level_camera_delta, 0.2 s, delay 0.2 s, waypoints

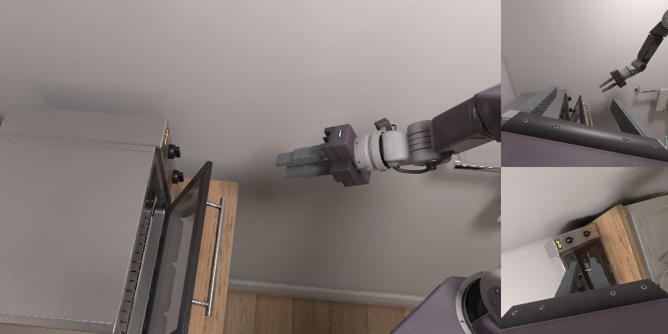R 97 832 550, -82 54 18, 51 84 -19, 24. L -95 687 150, 18 7 98, 94 27 -19, 110. Camera 1983, 3 84 55, 100 -3 0

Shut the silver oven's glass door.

R440550510581442479500 L500499499500500500500
